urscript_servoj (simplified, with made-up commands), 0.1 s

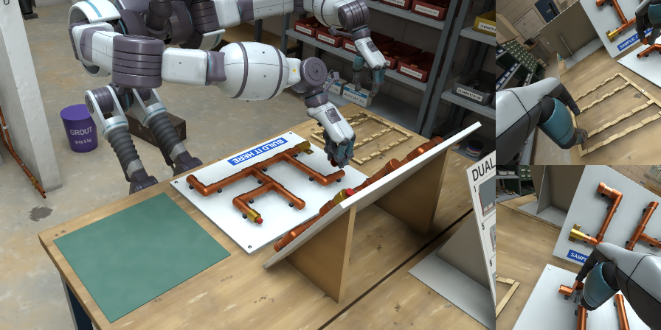R joints 141 15 -105 90 67 -70 94, 844 134 885, 0 13 -99, 99 -17 -3, 9, tips 21 38 153, 23 78 154, 9 56 79. L joints 149 88 -104 117 76 -65 32, 667 487 932, 1 -1 -100, -100 0 -1, 21, tips 21 -29 153, 23 -87 155, 8 -54 93. Torso joints 271. Base. Camera 1481 -783 1607, -61 55 -57, 65 76 4
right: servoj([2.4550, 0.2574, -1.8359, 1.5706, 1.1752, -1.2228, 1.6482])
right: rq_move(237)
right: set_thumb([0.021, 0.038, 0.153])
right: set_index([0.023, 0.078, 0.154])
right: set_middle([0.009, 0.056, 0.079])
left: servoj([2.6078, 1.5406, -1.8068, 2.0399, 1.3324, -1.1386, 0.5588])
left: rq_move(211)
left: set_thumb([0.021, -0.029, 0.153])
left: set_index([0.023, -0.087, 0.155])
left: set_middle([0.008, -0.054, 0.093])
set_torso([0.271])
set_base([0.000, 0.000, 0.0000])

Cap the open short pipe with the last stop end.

right: servoj([2.4250, 0.1942, -1.8344, 1.5175, 1.1466, -1.1718, 1.6303])
right: rq_move(255)
right: set_thumb([0.023, 0.055, 0.148])
right: set_index([0.026, 0.063, 0.150])
left: servoj([2.6082, 1.5380, -1.8065, 2.0393, 1.3317, -1.1406, 0.5605])
left: rq_move(210)
left: set_index([0.022, -0.087, 0.155])
set_base([0.000, 0.000, -0.0004])
